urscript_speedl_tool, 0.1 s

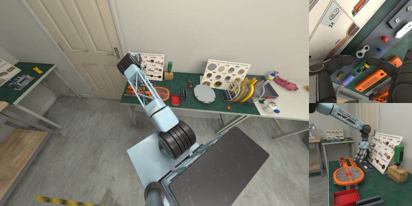R -171 876 953, 4 100 -6, 55 -8 -83, 36, tips 0 -31 158, 30 122 159, 0 29 160, -30 125 157. Camera 912, 0 82 57, 100 0 0

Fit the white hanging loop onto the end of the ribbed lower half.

speedl(in_tool([0.000, 0.000, 0.000, 0.00, 0.00, 0.00]), a=5)
rq_move(190)
set_thumb([0.000, 0.000, 0.000])
set_index([0.000, 0.000, 0.000])
set_middle([0.000, 0.000, 0.000])
set_ring([0.000, 0.000, 0.000])
